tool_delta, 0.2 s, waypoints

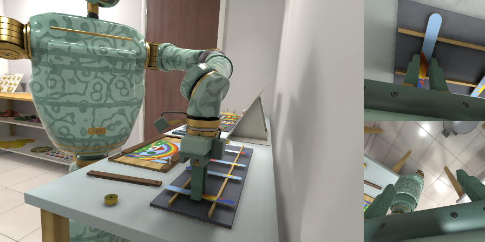R -420 -84 245, 0 100 0, -88 0 -48, 110. L 45 210 413, 1 100 0, 39 0 92, 17. Base. Camera 240, 1 16 99, 100 -5 0

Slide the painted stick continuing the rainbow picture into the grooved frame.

R500500500 L505503474500500526495 B500500500
